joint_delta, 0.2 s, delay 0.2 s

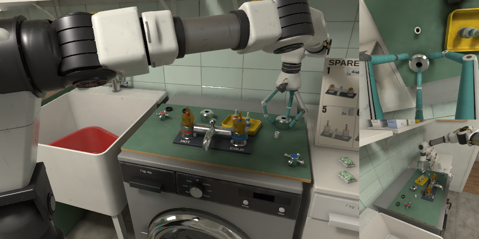R joints 60 98 -89 53 -68 69 122, 256 -827 882, 0 0 -100, 99 15 0, 62, tips 0 -38 187, 32 19 186, -32 19 186. Torso joints 393. Base. Camera -461 -253 1383, 85 -21 -48, -27 -96 -6

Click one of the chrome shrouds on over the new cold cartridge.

R492494484495518481494499t500500501i501500500m500500500 B500500500
